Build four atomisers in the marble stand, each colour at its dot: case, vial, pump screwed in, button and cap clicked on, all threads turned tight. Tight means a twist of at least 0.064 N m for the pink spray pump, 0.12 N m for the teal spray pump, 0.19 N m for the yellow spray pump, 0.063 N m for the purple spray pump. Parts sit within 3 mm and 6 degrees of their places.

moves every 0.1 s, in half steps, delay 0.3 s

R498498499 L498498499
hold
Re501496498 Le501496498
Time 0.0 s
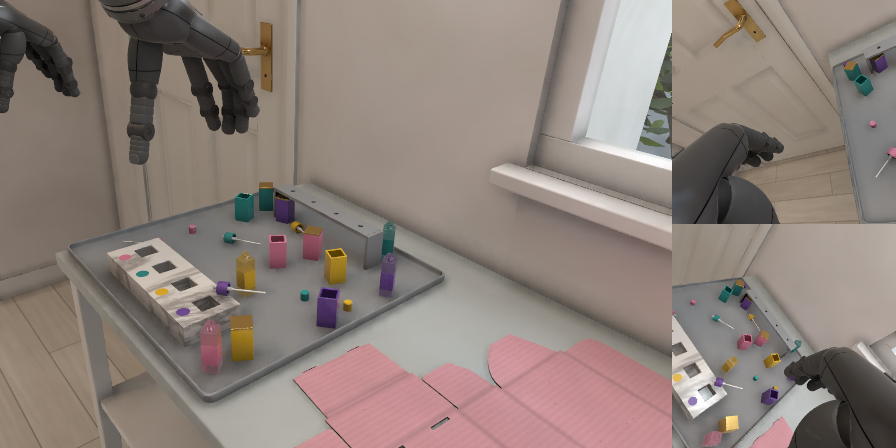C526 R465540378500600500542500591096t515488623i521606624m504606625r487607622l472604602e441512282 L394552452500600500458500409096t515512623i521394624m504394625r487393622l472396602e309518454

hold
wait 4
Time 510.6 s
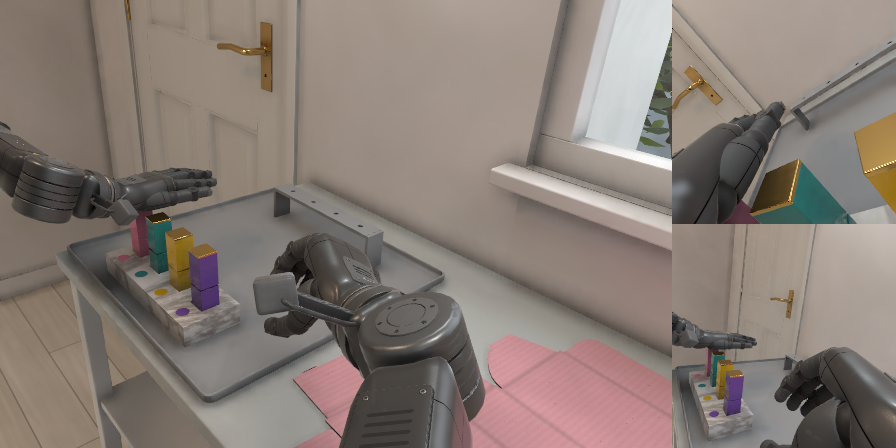C526 R490577365446570546510450586036t515521624i521572625m504572625r488573622l472575609e495555248 L443599444525589539453546425028t555396574i526359600m504346602r483355597l460377585e354565455

L509514487502500501500
hold
L498500499
L498500501
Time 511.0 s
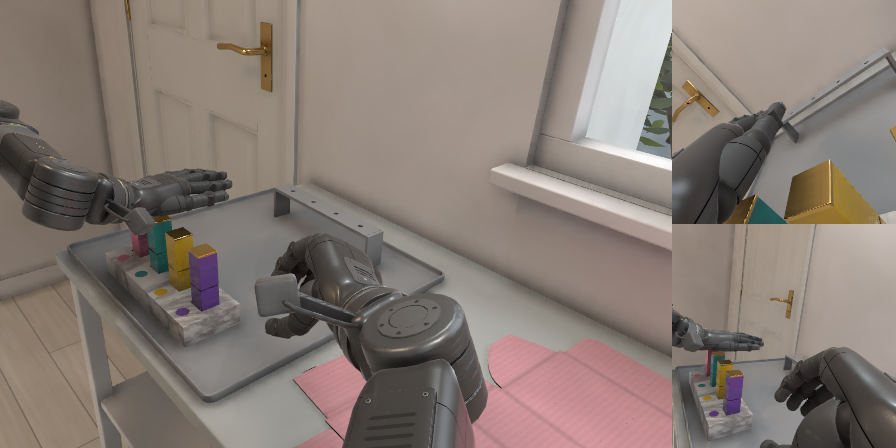C526 R491577364446570547510450586036t515521624i521572625m504572625r488573622l472575609e494555248 L450599437523588541452547426029t556396575i526359600m504346602r483355597l460377585e368566453

hold
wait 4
L496510501
L496520501
L496528501
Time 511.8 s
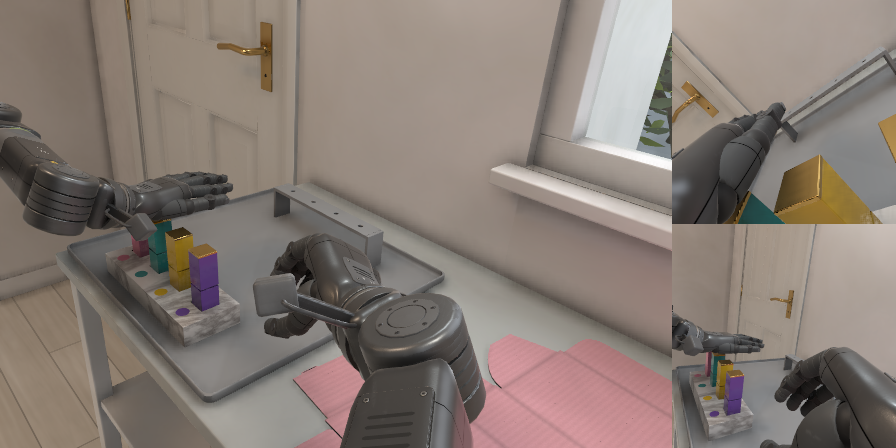C526 R490577364446570547510450586036t515521624i521572625m504572625r488573622l472575609e494555248 L450599436523588541452547426028t555396575i526359600m504346602r483355597l460377585e369567453

L498526501
L498526501
L498524501
L496524501
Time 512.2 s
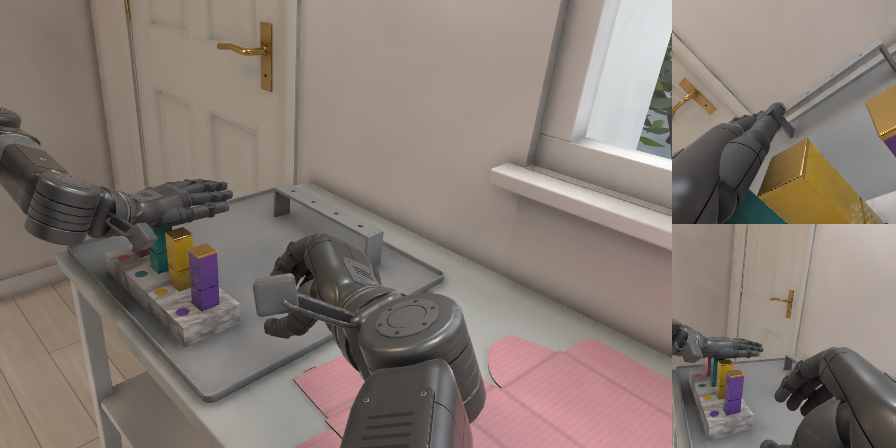C526 R490577364446570547510450586036t515521624i521572625m504572625r488573622l472575609e494555248 L449603437523588541452547426029t555396575i526359600m504346602r483355597l460377585e368569452

L496526501
L496532501t500500499e499508498
L497536503
L499536502498500494500
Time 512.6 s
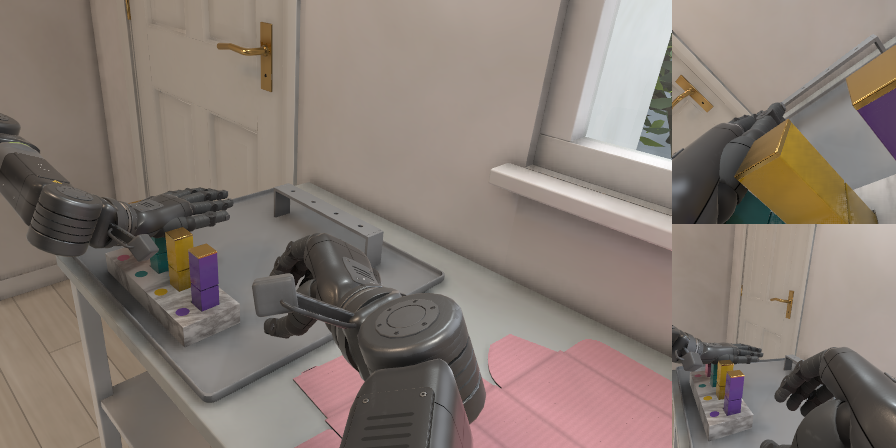C526 R490577364446570547510450586036t515521624i521572625m504572625r488573622l472575609e494555248 L450606437523588541452547426029t555396575i526359600m504346602r483355597l460377585e368571452

L501534502496500491500
hold
hold
L497534505503498495500
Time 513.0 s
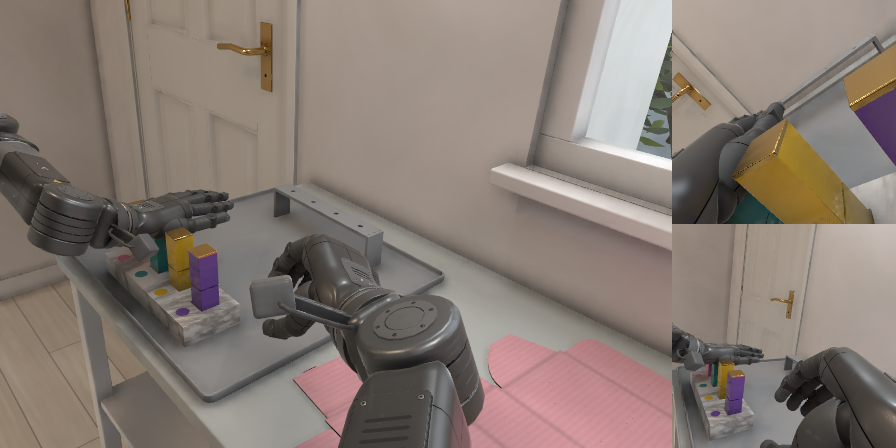C526 R490577364446570547510450586036t515521624i521572625m504572625r488573622l472575609e495555248 L450607436524589539452546425028t555396574i526359600m504346602r483355597l460377585e368570452

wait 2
L497514505
L499490502
L509462494505500495500
L521438478507500496500e545478497
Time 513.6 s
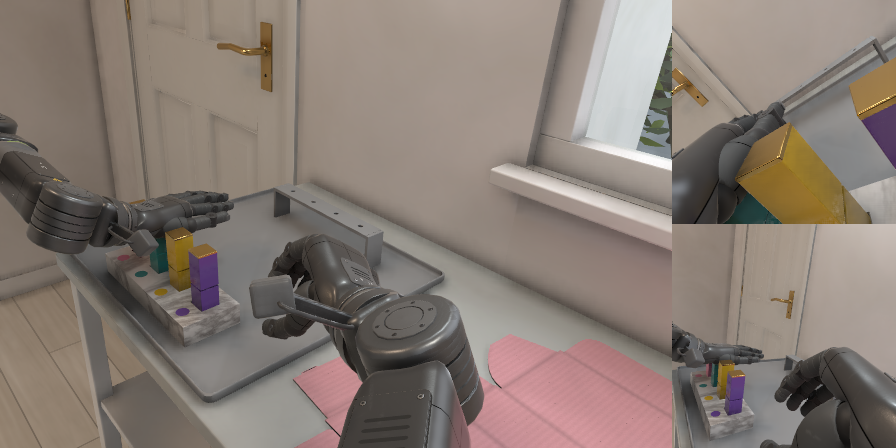C526 R490577364446570547510450586036t515521624i521572625m504572625r488573622l472575609e495555248 L450607436525589538453545424029t555396574i526359600m504346602r483355597l460377585e368571452

L536440457506500500500e575480484
L543464445505500503500e587492475
L537496453503500503500e569508471
L525516471e542512479
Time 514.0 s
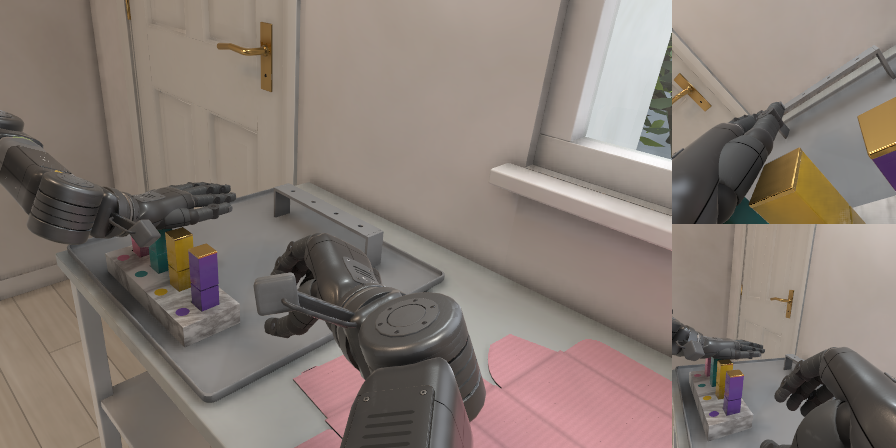C526 R490577365446570546510450586036t515521624i521572625m504572625r488573622l472575609e495555248 L452601434525589539453546425029t555396574i526359600m504346602r483355597l460377585e371569452

L509516487502500501500
L501508496
hold
hold
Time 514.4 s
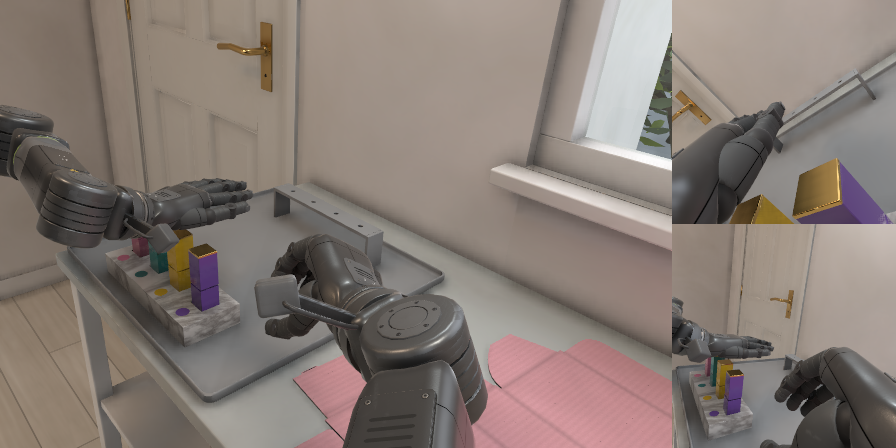C526 R491577364446570547510450586036t515521624i521572625m504572625r488573622l472575609e494555248 L459598426523588541452547426029t555396574i526359600m504346602r483355597l460377585e384569447

L498510501
L498520501
L496528501
L496526501
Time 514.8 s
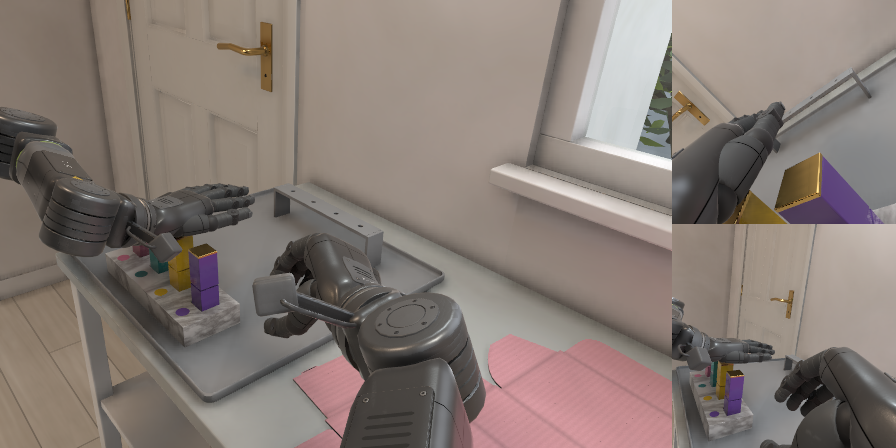C526 R490577364446570547510450586036t515521624i521572625m504572625r488573622l472575609e494555248 L460599425523588542452547426029t555396574i526359600m504346602r483355597l460377585e385569447

L496526501
L498524501
L498522501
L498528499t503501500
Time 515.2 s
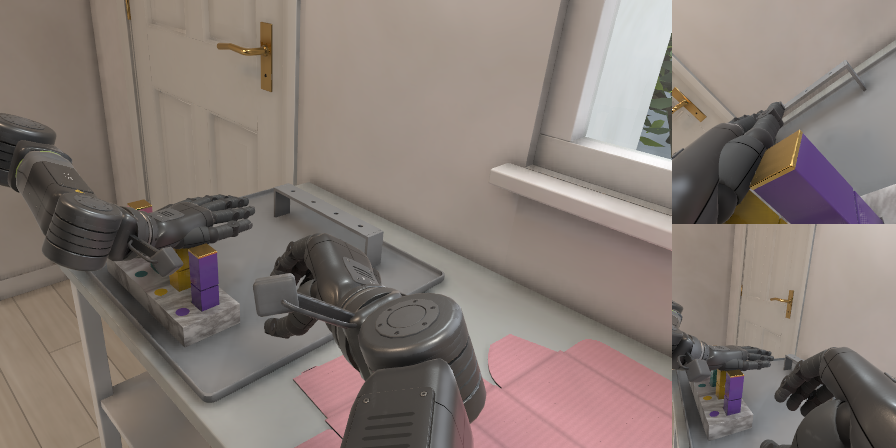C526 R490577364446570547510450586036t515521624i521572625m504572625r488573622l472575609e494555248 L460605425523588541452547426029t555396574i526359600m504346602r483355597l460377585e384572446

L496532501
L497536503500500500500
L499536502498500494500e493512498
L500534500497500490500t501500501
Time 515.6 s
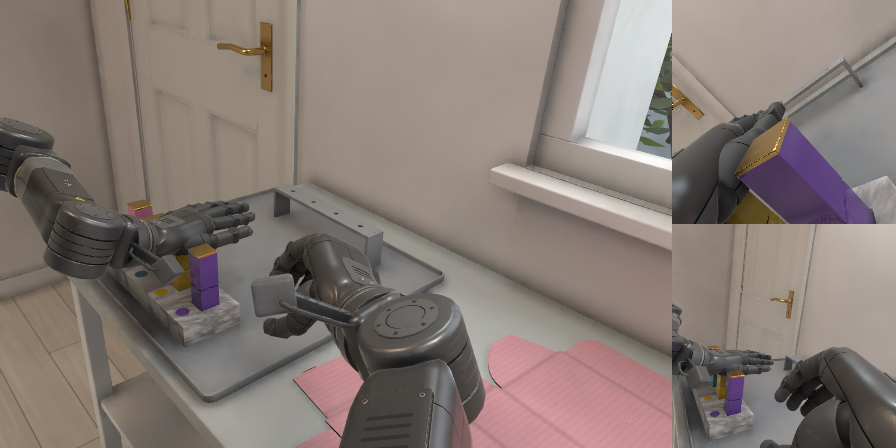C526 R490577364446570547510450586036t515521624i521572625m504572625r488573622l472575609e494555248 L460606425523588541452547426029t557397574i526359600m504346602r483355597l460377585e384573445

Lt499500501
Lt497499501
Lt496498500
hold
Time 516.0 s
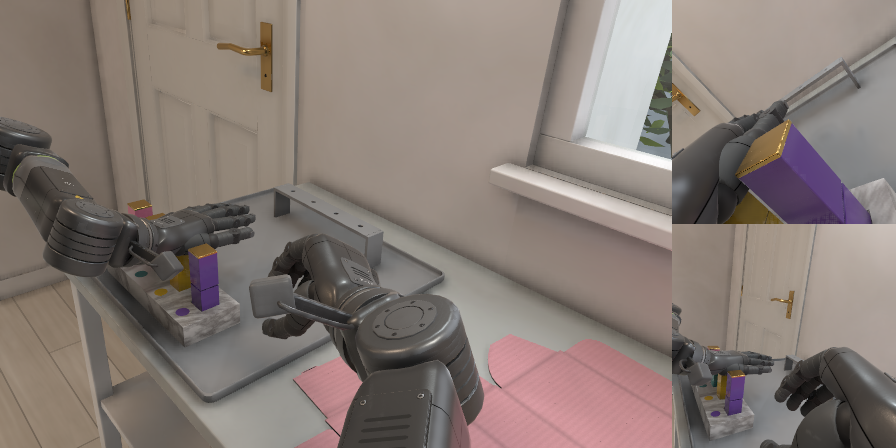C526 R490577364446570547510450586036t515521624i521572625m504572625r488573622l472575609e494555248 L460607424525589538453545424030t559397574i526359600m504346602r483355597l460377585e383573446

L497534505503500495500t497499500
Lt498499500
hold
hold
L497514505t500500499
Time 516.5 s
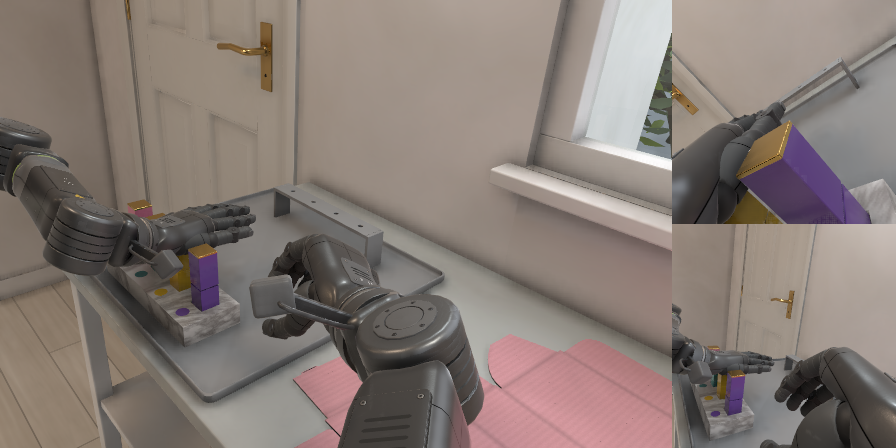C526 R490577364446570547510450586036t515521624i521572625m504572625r488573622l472575609e495555248 L460607424525589537453545424028t555396575i526359600m504346602r483355597l460377585e383573446

L499492502
L511462493505498497500
L523438477e546476488
L536440457506500498500t501500500e568474474
L544464449507500502500e573484464
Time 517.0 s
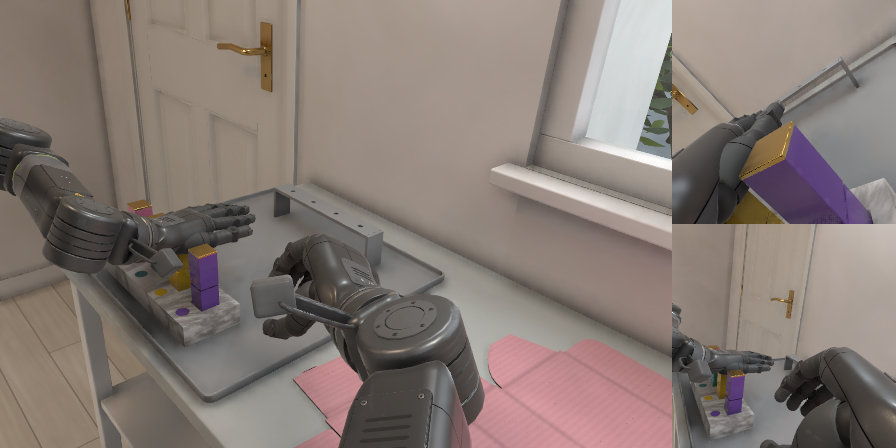C526 R490577364446570547510450586036t515521624i521572625m504572625r488573622l472575609e495555248 L460606425524590537452544424028t555396574i526359600m504346602r483355597l460377585e383573446

L538496457e558500462
L525514471503500503500
L509516487
L501508496
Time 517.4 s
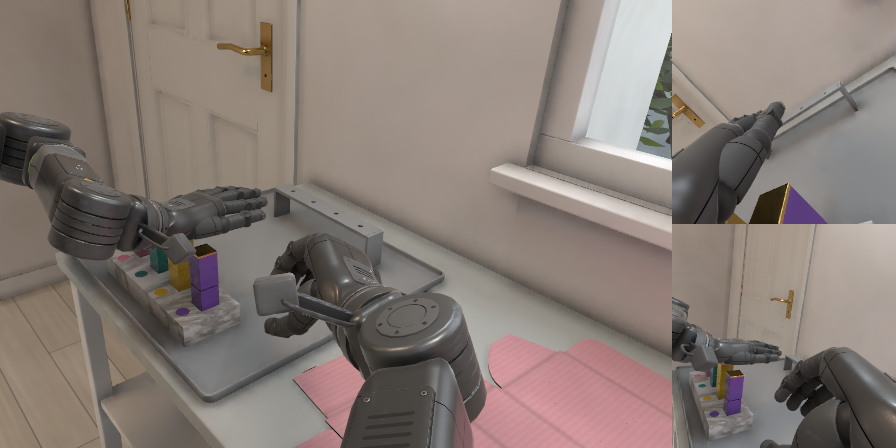C526 R490577364446570547510450586036t515521624i521572625m504572625r488573622l472575609e494555248 L467597418524588540453547425028t556396574i526358600m504346602r483355597l460377585e394570442

hold
hold
hold
L498510501
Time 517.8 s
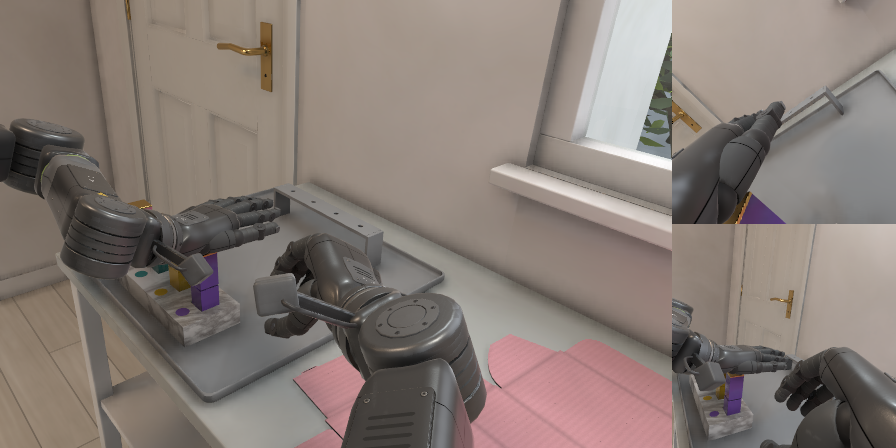C526 R490577364446570547510450586036t515521624i521572625m504572625r488573622l472575609e494555248 L470599414523588542452547426028t556396574i526358600m504346602r483355597l460377585e398571438

L498520501
L496528501
L496526501
L496526501
L498524501
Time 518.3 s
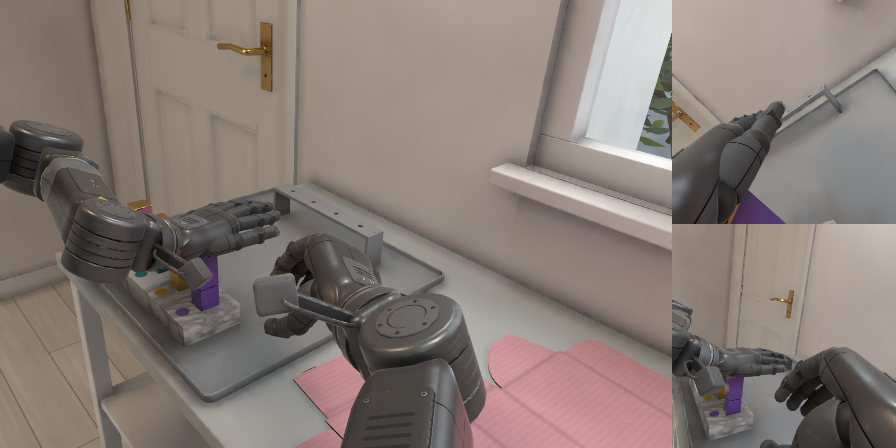C526 R490577364446570547510450586036t515521624i521572625m504572625r488573622l472575609e494555248 L470601414523588541452547426028t556396574i526358600m504346602r483355597l460377585e398572438

L498524501
L498526499t500500501
L496532501
L497534503499500498500
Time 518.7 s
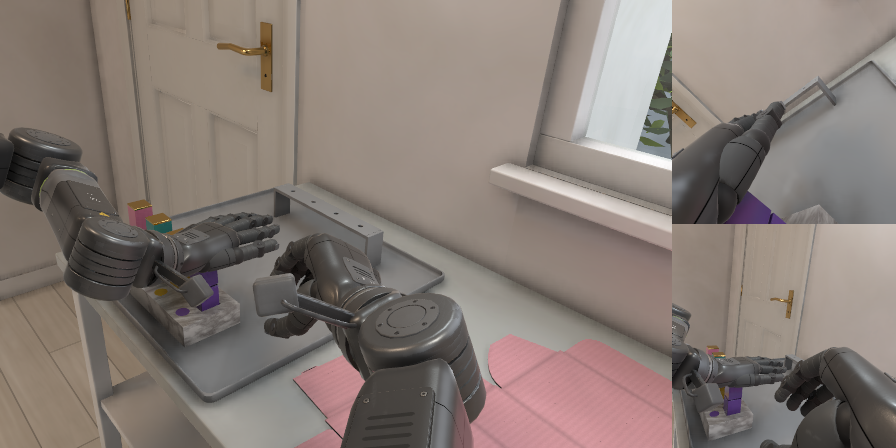C526 R490577364446570547510450586036t515521624i521572625m504572625r488573622l472575609e494555248 L470606415523588541452547426028t556396574i526358600m504346602r483355597l460377585e397574437

L499534502498500494500e494512500
L501534502497500490500t498499500
Lt499500500
Lt498499500
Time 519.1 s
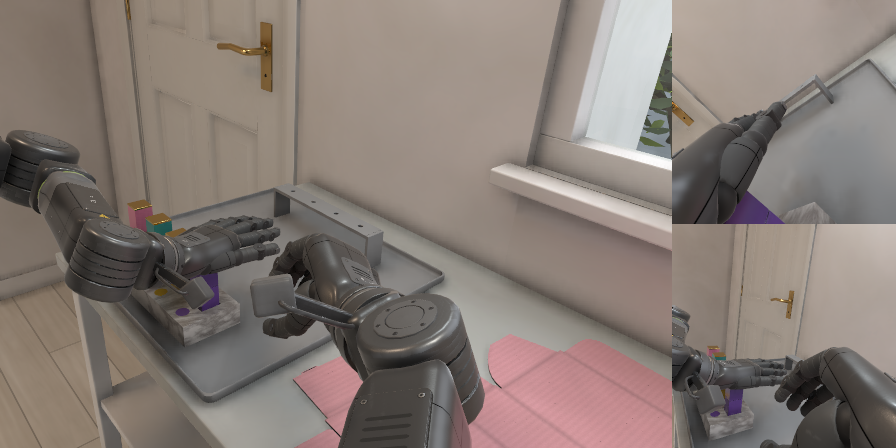C526 R490577364446570547510450586036t515521624i521572625m504572625r488573622l472575609e494555248 L470607414523589540452546425029t557397574i526358600m504346602r483355597l460377585e396575437

Lt500501500
Lt499500500
hold
L497520505
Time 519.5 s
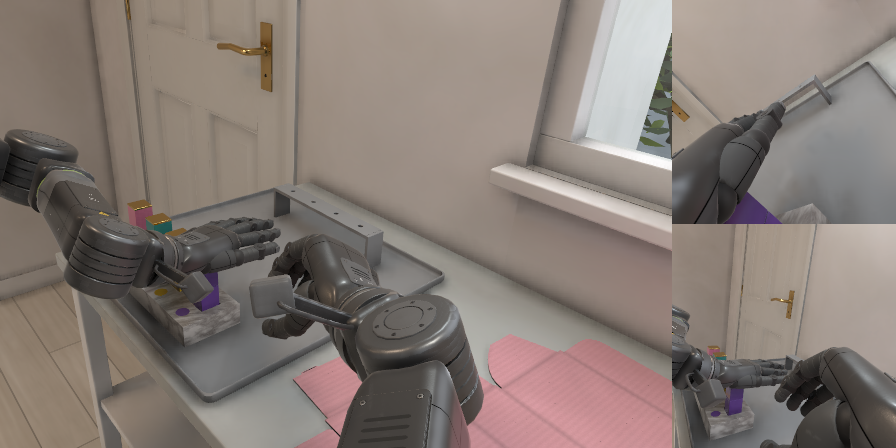C526 R490577364446570547510450586036t515521624i521572625m504572625r488573622l472575609e495555248 L471607414525589537453545424029t555396575i526358600m504346602r483355597l460377585e396575437

L499494504t501500500
L491468506503506495500
L479444508497518497500t499499500e472466534
L465432509492528502500t500499500e447454551
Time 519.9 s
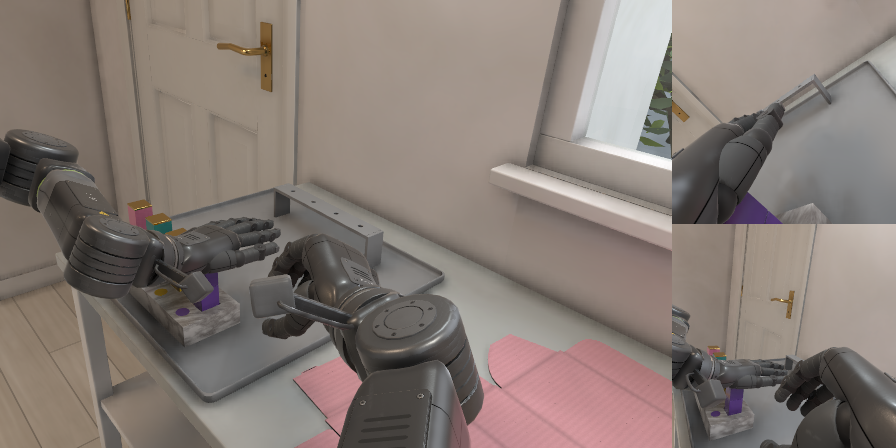C526 R490577364446570547510450586036t515521624i521572625m504572625r488573622l472575609e495555248 L470607414524590537453544424029t555396575i526358599m504346602r483355597l460377585e396575437

L455436510489534507500e432452555
L453446510488536509500e423458551
L454454512489538511500e418460549
L456458512489538513500e416458541
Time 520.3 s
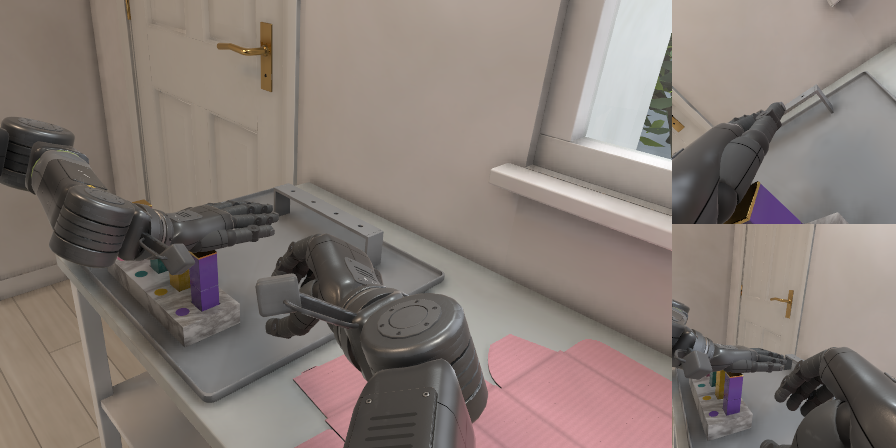C526 R491577365446570547510450586036t515521624i521572625m504572625r488573622l472575609e495555248 L468599415527591533445542428029t555396575i526358599m504346602r483355597l460377585e391570443

L456460512490538515500
L455460510490538515500
L455462510491538515500
L455462510493538514500
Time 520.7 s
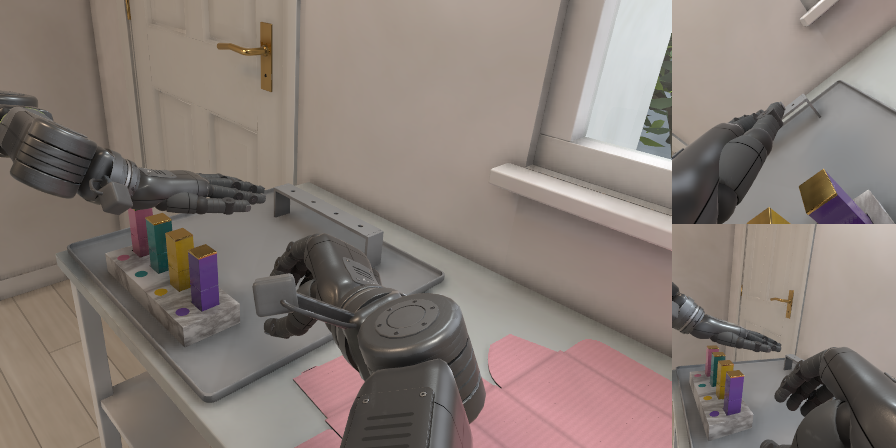C526 R490577364446570547510450586036t515521624i521572625m504572625r488573622l472575609e494555248 L459590416526595519426532441029t555396574i526358599m504346602r483355597l460377585e376562452

L455462510494536516500i501498497
L453464510494536516500
L453464510494538516500
L451464509496538516500
